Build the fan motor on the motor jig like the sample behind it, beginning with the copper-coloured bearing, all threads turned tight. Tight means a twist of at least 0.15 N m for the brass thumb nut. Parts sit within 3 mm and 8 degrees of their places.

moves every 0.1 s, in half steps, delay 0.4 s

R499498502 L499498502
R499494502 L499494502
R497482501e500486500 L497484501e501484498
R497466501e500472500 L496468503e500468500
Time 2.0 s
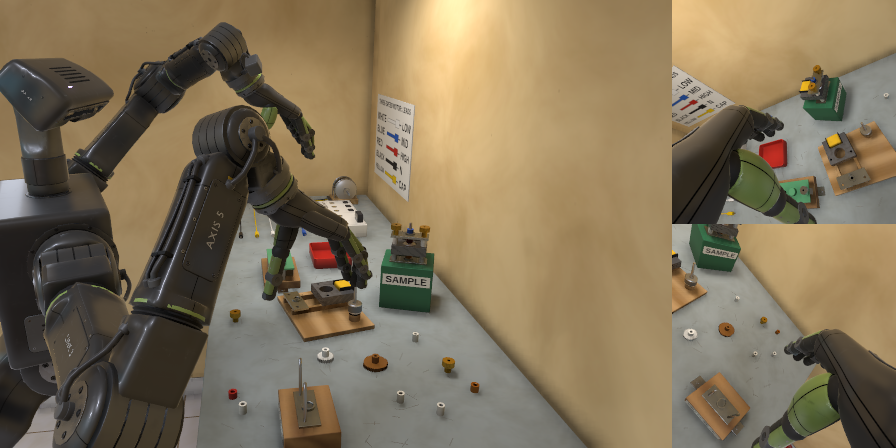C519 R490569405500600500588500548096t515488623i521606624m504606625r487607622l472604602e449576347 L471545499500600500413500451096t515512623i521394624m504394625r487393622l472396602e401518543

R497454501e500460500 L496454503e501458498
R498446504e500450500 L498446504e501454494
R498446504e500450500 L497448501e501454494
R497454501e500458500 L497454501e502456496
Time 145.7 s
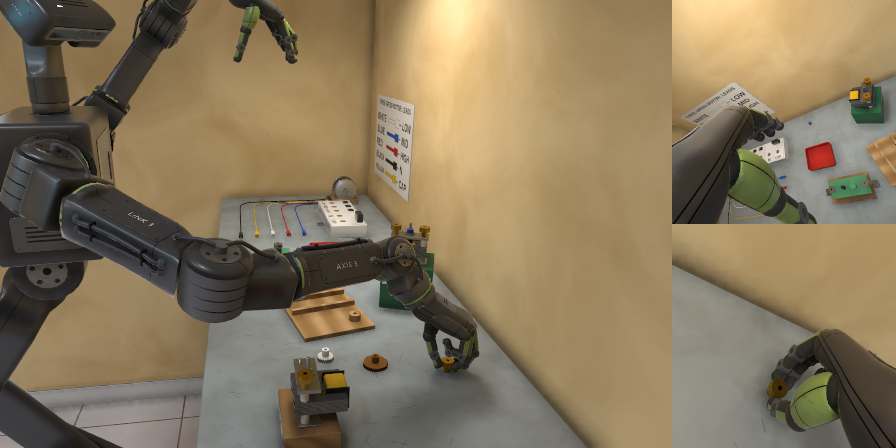C519 R548625445503600500599497488014t515530624i524561625m506558625r490540565l479539559e458569406 L460501531500600500410500457096t515512623i521394624m504394625r487393622l472396602e394484576

R489460499500490500500i499496499r500501498l500501498
R481428494500478500500t501506498r500501498
R454418479500462500500t501507498l500500498
R427426467500450500500i499495499m500497499r500501498
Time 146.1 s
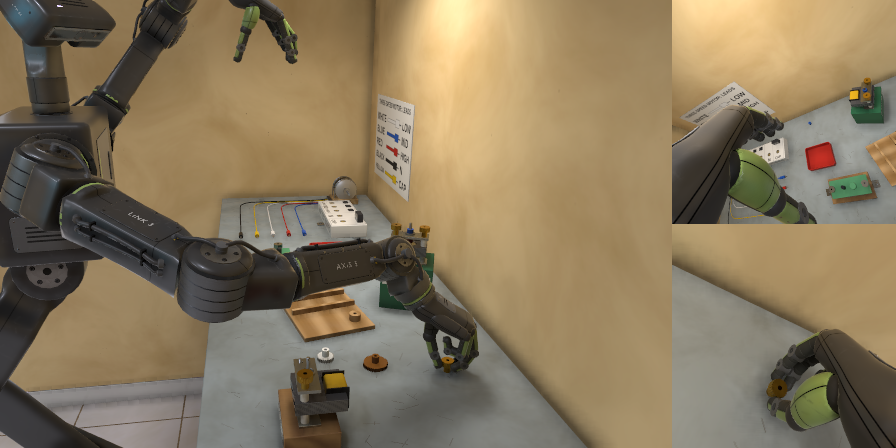C519 R548625445503600500599497488013t515530625i524561625m506557625r490540561l479540556e458569406 L460501531500600500410500457096t515512623i521394624m504394625r487393622l472396602e394484576

R411444458500440500500t501508498l500501498e435464402
R407460458500436500500r500501498
R409468459502436501500
R412470461502434501500r500501498
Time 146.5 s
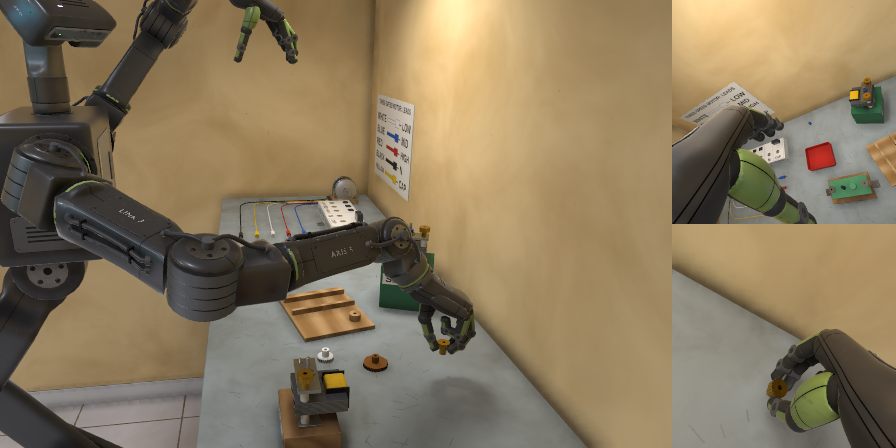C519 R544613443503600500600497503013t515531624i524561626m506557625r490541559l478541553e455564397 L460501531500600500410499457096t515512623i521394624m504394625r487393622l472396602e394484576

R414470462502434501500
R412468461500434500500
R407468458499436502500
R403468456501436503500
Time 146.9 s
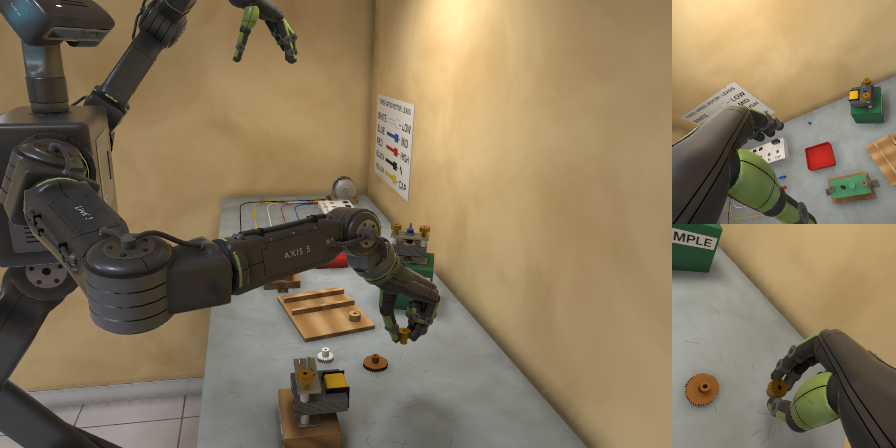C519 R525604434503600501589496546013t515531624i524561626m506557625r490542557l478542552e440557378 L460501530500600500410500457096t515512623i521394624m504394625r487393622l472396602e394484576

R402472455502442501500
R409478459502452501500
R432498469501468503500
R461516483501484503500
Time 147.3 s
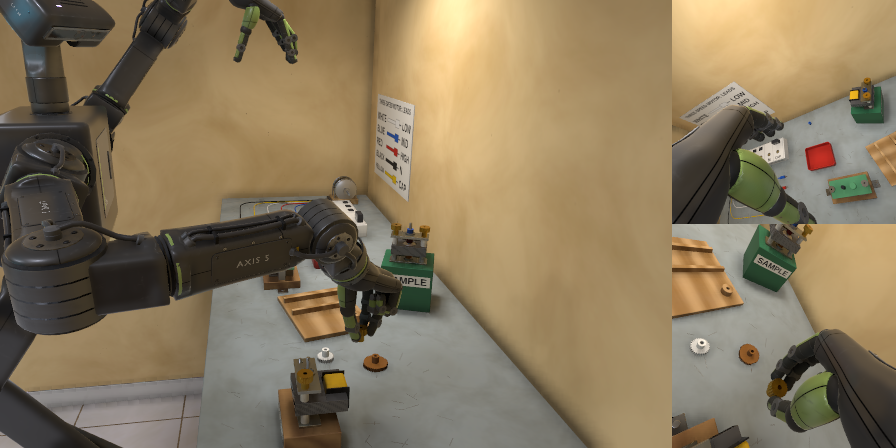C519 R506598425503600502557497582013t515531624i524561626m506557625r490542556l478542551e427551368 L460501531500600500410499457096t515512623i521394624m504394625r487393622l472396602e394484576

R482516495
R494504499499498502500
hold
hold
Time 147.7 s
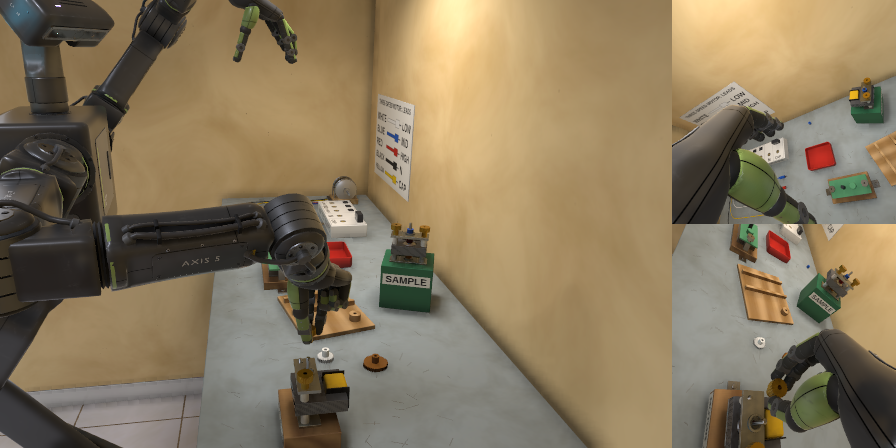C519 R488594416502600503526496597013t515531624i524561626m506557625r490542556l478542551e416545363 L459501531500600500410500457096t515512623i521394624m504394625r487393622l472396602e394484576

R497502501504500502500
R500506500505500503500
R500510500
R499510502
